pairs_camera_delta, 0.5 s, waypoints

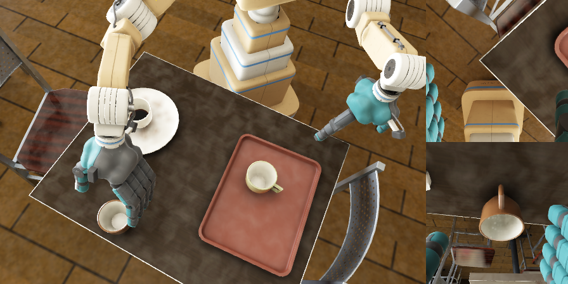R -251 131 777, -18 76 63, 94 31 -11, 134, tips 0 -81 180, 43 78 184, 14 78 184, -14 78 184, -43 78 184. L 406 -51 927, -6 39 92, -93 31 -19, 156, tips 0 97 180, 43 -93 183, 14 -93 183, -14 -93 183, -43 -93 183. Camera 1656, 5 -43 -90

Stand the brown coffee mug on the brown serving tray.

R: position x=+0 y=+46 z=+40 rotation rx=+0.0 ry=+0.0 rz=+0.0 grip=-23 thumb thumb_x=+0 thumb_y=+13 thumb_z=+0 index index_x=+0 index_y=-9 index_z=+0 middle middle_x=+0 middle_y=-9 middle_z=+0 ring ring_x=+0 ring_y=-9 ring_z=+0 little little_x=+0 little_y=-9 little_z=+0 | L: position x=+0 y=+1 z=+1 rotation rx=-0.2 ry=+0.0 rz=+0.1
